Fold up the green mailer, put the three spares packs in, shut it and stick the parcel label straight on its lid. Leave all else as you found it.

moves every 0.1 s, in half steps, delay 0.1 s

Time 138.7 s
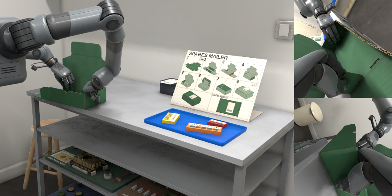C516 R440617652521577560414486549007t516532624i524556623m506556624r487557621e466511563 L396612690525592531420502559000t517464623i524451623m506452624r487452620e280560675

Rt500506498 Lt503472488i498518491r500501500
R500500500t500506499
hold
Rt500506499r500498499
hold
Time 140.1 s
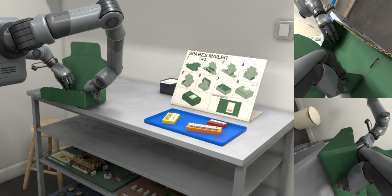C516 R440616651517577562413482546007t516533624i524556624m506557624r487557621e465510564 L396612690525592531420502559000t517465623i524451624m506452624r487452620e280560675

R498504500502500498500
R498512500505500497500
R498516500505500497500
R500516500503502496500i499491497
R500516502503502496500
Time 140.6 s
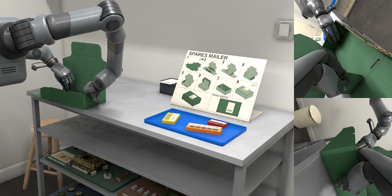C516 R440618651518576562413483546004t516535624i524555624m506556624r487557621e466512563 L396612690525592531420502559000t517465623i524451624m506452624r487452620e280560675

R500520500503502494500
R500520500t503523492i499490496m500495498r500497499 Lt503471487i498518489
hold
hold
hold
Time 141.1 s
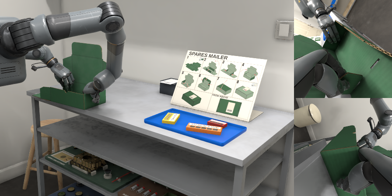C516 R440618651519576562413484547004t516535624i524555624m506556624r487557621e466513564 L396613690525592531420502559000t517465623i524451623m506452624r487452620e280560675

R500522500
R500528500
R500532500
R500534498
R500536498 Lm500510494r499500500
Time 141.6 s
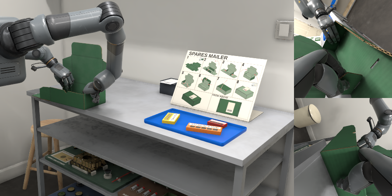C516 R439618651519576562414483547004t515535624i524555624m506556624r487557621e466513564 L396613689525592531420502559000t517465623i524451623m506452624r487453620e280560675

hold
hold
R502526502t504519493i499493497m500496498 Lt502472487i498518490r500503498
R501518504505498491500t503515495i500495498m500497499
R501510508t503513496i500496498m500498499r500497499
R500504510t502512497i500496499
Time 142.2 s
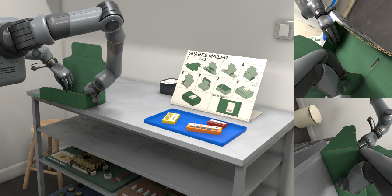C516 R439618651519577561413484547004t516535624i524555624m506556624r487557621e466512565 L396613689525592531419502559000t517465623i524451623m506452624r487453620e280560675

R500504510507500495500t502511497i500497499m500499499r500498499
Rt501510497 Lm500509494r500501500
Rt501510497i500498499m500499500
Rt500509497
Rr500499499
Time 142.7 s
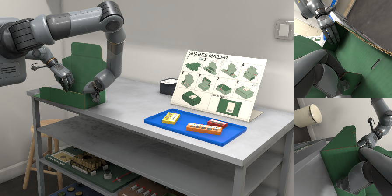C516 R439618652519576562413484546006t517534624i524556624m506557624r487557621e466513565 L396613690525592531419502559000t517465623i524451623m506453624r487454619e280560675

R501506504503500496500
hold
Rt500508498r500499500
hold
Rt499508498 L504500501498500502500
L504498503495500503500
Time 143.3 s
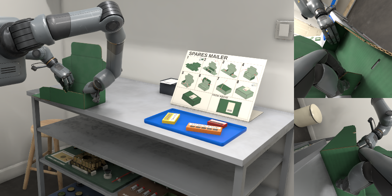C516 R439618652520576562412485546006t517534624i524556624m506557624r486558621e466513565 L396613690525592531419502559000t517465623i524451623m506453624r487454620e280560675

Ri500498500 L504498503495502505500
L504498503495502503500
R500506502
L502500500498500502500
L502500500
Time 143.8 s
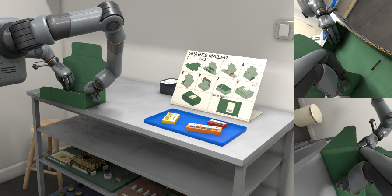C516 R439618652520576562413485546006t517534624i524556625m506557624r487557621e466513564 L396612690522594527420502559000t517465623i524451623m506453624r488454620e281560676

hold
Rt499506498i500499499
R501504504t500502500i500499500m500499500 Li498520489m500508495
R501500506504498499500t500499500i500501500m500501500r500501500
R501498508507498497500t500499500i500501500m500502500r500502500
R501496506506498499500t500499500i500502500m500503500r500503500
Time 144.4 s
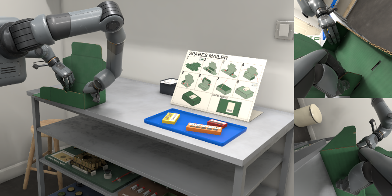C516 R439618653519575563412484545008t517532624i524557625m506557625r487557621e466513565 L396612690521594527419502559000t517465623i524451623m506453624r488454619e282560676

R502496502510494501500t500499500i500502500m500503500r500503500
R502494500514490504500t500500499
R502494498513488506500m500501500
R502496498513488506500t499504499i500499499e505518493
R500498498510492503500t499505499
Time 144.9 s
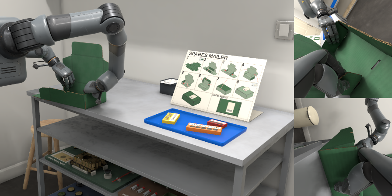C516 R440616654513570571410478538018t517526625i525561625m506561625r486561621e466514564 L396612690521594527419502559000t517465623i524451623m506452624r487454620e282560676

Rt499507499i500498499
Rt499508498
Rt499508498i500497499
R500500500498500500500t499509498
R501502504493506495500t499509498i500496499 L502500502498500502500
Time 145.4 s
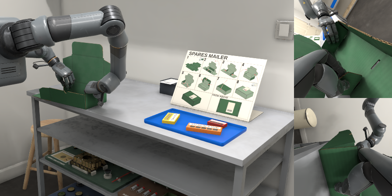C516 R440616653510567573409476534018t516526624i525561625m506560625r486561621e467516563 L396612690521594527419502559000t517465623i524451623m506452624r487454620e282560676

R505504507485512490500t500507499i500499500m500497500r500496500 L501498504495500503500
R503504505489510490500t501504499m500495500r501494500 L502498502495500503500
Rt501502500i500501500m500495500 Lt501472488m500508496r500502499
Rt501509498i500496499m500499499r500496500
R502500500498502500500t503523493i499489496m500496497r500496498
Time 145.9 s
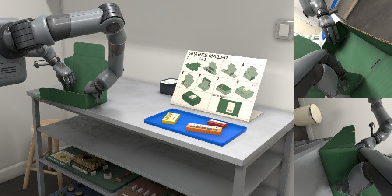C516 R441617654518572567410483541014t516528624i525561625m506558625r487556622e466514564 L397612691519595524419502559000t517465623i524451623m506452624r487454620e283560677

R500500500t504534486i499483493m500493495r500495498
Rt505535484i499484493m500492496r501493497
Ri499487495m500493497
R498496502502498500500t505531486
hold
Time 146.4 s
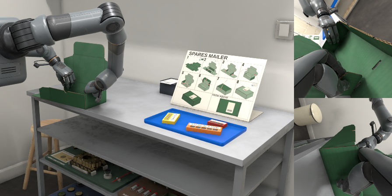C516 R441617654519573566411485543004t516535623i524555623m506556623r487556621e466514564 L397612691519595524419502559000t517465623i524451623m506453624r488454619e283560677

R500496502504498503500i499487494
hold
hold
hold
R498508502t504527489i499490496m500495498
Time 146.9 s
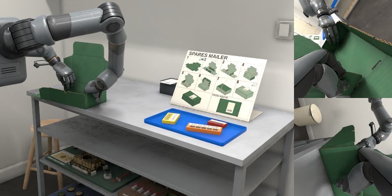C516 R441616654518572567411484542004t516534623i524554623m506555623r487556621e466514564 L397612691519595524419502559000t517465623i524451623m506453624r488454619e283560677

R497518504t503524490i499492496m500496498
R497524504t503521492i500494498m500497499r500494497
R499532504500498500500t503520493i500495498 L502500500
R499532504t504519494i500494498r500496499
Rt504518494r500497499
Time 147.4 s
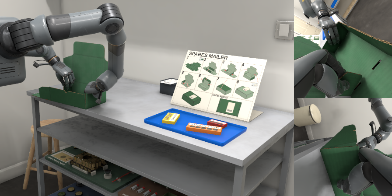C516 R441618654517572567411483541004t514534623i524555623m506556624r487556621e466515565 L396611690520595525419501559000t517465623i524451623m506453624r488455619e283560677

R499530504i500495498 L504504503
Rt505517495m500497499
Li498521488m500506496r500500501
Rt505516495
Rm500498499
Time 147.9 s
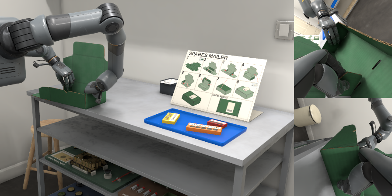C516 R441618654517573566411483542005t513534623i524555623m506555624r487556621e466514566 L396612690519595525419501559000t517465623i524451623m506453624r488454620e283560677

R501528504 Lt501478492i499516492m500505497r500502499
R501520504502496498500 L506502503t500492498i500506498m500502499r500501499
R503512505502494498500 Lt500501500i500499500m500499500r500499500
R501510504i500496498 Lt500501500i500499500r500498500
R501510504504498499500 Lt499502500i500498500m500498500r500497500
Li500498500m500497500r500497500
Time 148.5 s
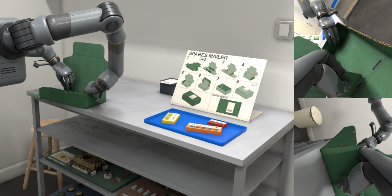C516 R441618655516573566410483540005t514534623i524555623m506556624r487556621e466513567 L396612690520595524419502559000t518467623i524449624m506452624r488454620e283560677

Lt499505499i501492500m500492500r499492500
Lt499511499i501486500m500486500r499485501
Rt503512497i500496499r500497499 L500496502t500503500i500495500m500492500r499491501
R502508502t501504499i500499499m500499499r500499500 L498466500t500504501i501493501m500490501r499489501
R502506502505500497500t500499500i500499500m500499500 L490436499498500500500t500502501i500495501m500493501r499492500
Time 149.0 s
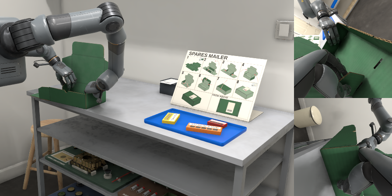C516 R441618655516573567410483540005t514534623i524556623m506556624r487556622e466514566 L396611691520595524419502559020t516475623i525438624m506440624r486441620e283559677

R500502502t500501500i500499500r500499500 L472434500492498501500t500509500i501489500m500488500r499487500
R502500500503500496500t500501500i500499500m500499500 L451452501482494499500t500513500i501486500m500485500r499486500
R502502500503500496500 L426474505472490500500t500517500i502483500m500484500r499487501
L408488506464488501500t500518500i502482500m500482500r499485501
Rr500499499 L400494505461486502500t500519500i502482500m500482500r498483501
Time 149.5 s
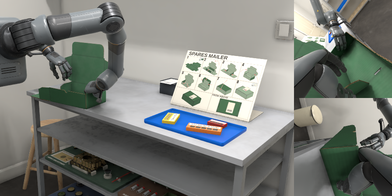C516 R441617655517572567410484540007t514532623i524556623m506556624r487557622e466514566 L386598690519597514417509555048t516487624i526423625m506423625r485424621e273550675

Rt500503499m500499499 L406496506464486501500t501514500i501485500m500483500r498483500
Ri500499499 L441498505476492500500t500509500i501490500r499486499
L480500501t500502500
Rt500504499r500498499 L498502502i500498500
hold
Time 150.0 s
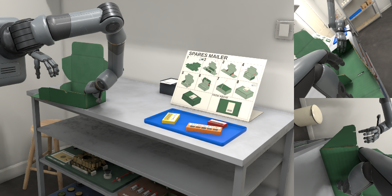C516 R441617655518572568410484540007t514532623i524556623m506556624r487557622e466514565 L368596690520598492413521544089t517507624i528402625m506401625r483402621e262542667

Rt500500499i500502500m500502500r500502499 L495502495
R500500500t500493500i501510501m500512500r499507499 L468506469e473462478
R500498500503500496500t501487500i502518501m500514499r499515499 L442510445500502500500e461418464
R500498500t502487500i501514501m500514500r499512500 L439510438498504500500
R500498500503502496500t502493501m500507501r499510500 L450508444498506500500e464468456
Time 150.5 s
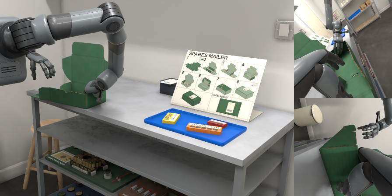C516 R441617655518571568410485540021t515527623i525565624m506566624r486563620e466514565 L362597685519598491413521544089t517506624i528401625m506401625r483401621e257533663

R500498502r500504501 L453508448e457520447
R497498504500500498500t501501501i500500501 L444510443500504502500e444544429
R497494504501502496500t500499500i500502501m500502500r500503500 L434510439500504502500e448540417
R495484503498510488500t500497500i500504500m500504500r500504500 L452506458
R494474501495520481500 L480502483
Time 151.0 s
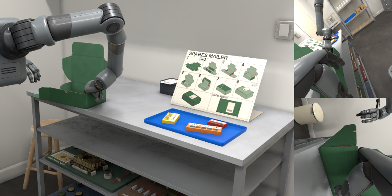C516 R440616656521570568410487541036t517520624i526573625m506573625r485573621e466514564 L347600669519598490415521547089t517506624i528401625m506401625r483401621e245535646

R492470501491522482500
R490472499490516486500i500501500e517572426
R494468499490514486500e509550455 Le502498502
R501448496483516489500e504546460
R496424501476518496500e501512482
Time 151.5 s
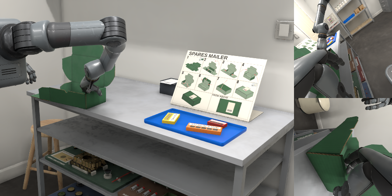C516 R439609655542571557417505555043t517517624i526577624m506577625r485577621e470524549 L344600667518598490415521548089t517506624i528401625m506401625r483401621e243537643

R484448502472514510500e498490514 Le502498500
R476472515475512518500e499486536
R473494518476512523500e498498542
R473496518478512525500
R473496518478510525500
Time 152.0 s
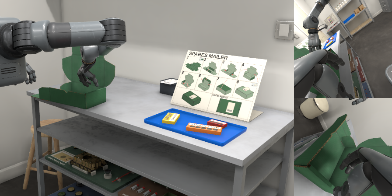C516 R435598656540586533424511564043t517517624i526577624m506577625r485577621e470525552 L344600667518598490415521548089t517506624i528401625m506401625r483401621e243536643

R473496516476510525500
R473496516476512525500
R473496518476512525500
R473496518478512525500
R473500516478510525500
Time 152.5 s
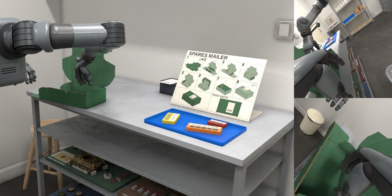C516 R427598660521597509429509570043t517517624i526577624m506577625r485577621e468529563 L344600667518598490415521548089t517506624i528401625m506401625r483401621e243536643

R480526511483508520500
R487554508490506511500
R495580503495504505500
R500592502
R500578500
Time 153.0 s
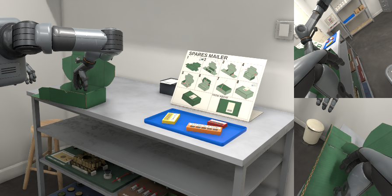C516 R421608662506600494432508573043t517517624i526577624m506577625r485577621e466537570 L344600667518598490415521548089t517506624i528401625m506401625r483401621e243536643

R500550500
R500534500
R500528500
R500518500
R503518496i500502501
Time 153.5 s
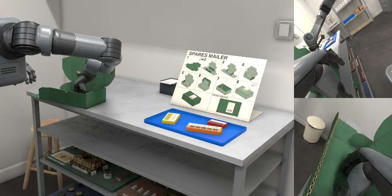C516 R421621663505600495432507573042t517517624i526575624m506576624r485577621e464544572 L344600667518598490415521548089t517506624i528401625m506401625r483401621e243536643

Rm500502501
Ri500503502
Ri500504502m500503501 L502504502
R505518497i500505501 L506530499
L510560500
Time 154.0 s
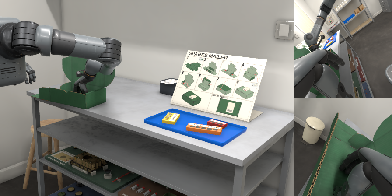C516 R421621663504600496432506574041t517517624i526574625m506576625r485577621e464545571 L344600666518598490415521548089t517506624i528401625m506401625r483401621e243536643

Ri501506501 L515572506e521494538
L518564515e526498542
Ri501506501e497504504 L527538536e530512545
Ri501507501 L540514559
Rm500501500 L546502572
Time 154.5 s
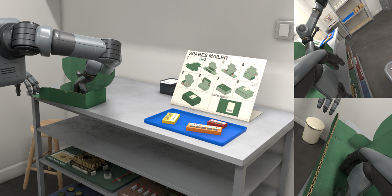C516 R421621663504600496432506573042t517517624i526575625m506577625r485577621e465545571 L348615669518598490415521548089t517506624i528401625m506401625r483401621e249537653

Ri501508500 L548500572
L553498567
L560498558
Ri501508501 L569500539
Ri501509501 L574500517
